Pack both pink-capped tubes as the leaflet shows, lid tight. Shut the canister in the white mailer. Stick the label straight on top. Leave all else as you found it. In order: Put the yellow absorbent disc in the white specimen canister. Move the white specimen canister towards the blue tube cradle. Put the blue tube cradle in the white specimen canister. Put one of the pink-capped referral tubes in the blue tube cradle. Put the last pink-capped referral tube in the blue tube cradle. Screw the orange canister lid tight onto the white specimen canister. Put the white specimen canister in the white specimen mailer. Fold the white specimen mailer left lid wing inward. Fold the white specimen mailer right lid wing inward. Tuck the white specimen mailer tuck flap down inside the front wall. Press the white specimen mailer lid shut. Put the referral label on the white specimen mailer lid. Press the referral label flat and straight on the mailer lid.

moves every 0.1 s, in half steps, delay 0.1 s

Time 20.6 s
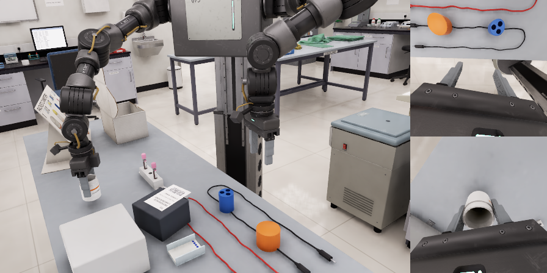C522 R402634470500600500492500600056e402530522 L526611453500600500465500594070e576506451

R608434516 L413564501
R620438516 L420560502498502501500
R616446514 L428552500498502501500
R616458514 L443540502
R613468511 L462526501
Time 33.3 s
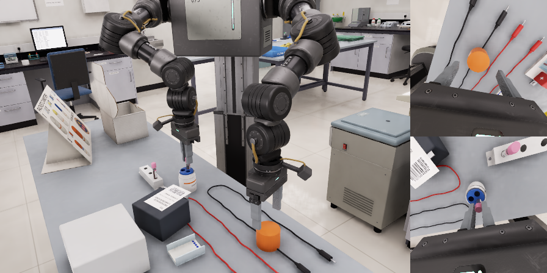C522 R476628487500600500448500585015e430525509 L528629414500600500435500424085e564530454

hold
hold
hold
R499500498500500500519
hold
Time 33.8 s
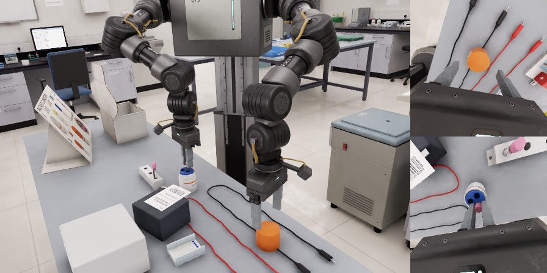C522 R476628487500600500448500585015e430525509 L528629414500600499435500424085e564530454

hold
hold
hold
hold
R498486501e495480498
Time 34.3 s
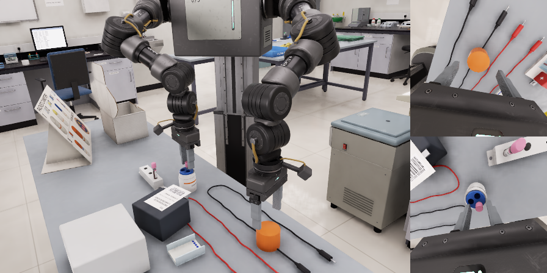C522 R476628487500600500448500585034e430525509 L528629414500600499435500424085e563530454

R495460503
R477450507
R446464513500498500500
R416484519500496500500
R400494523500494500500
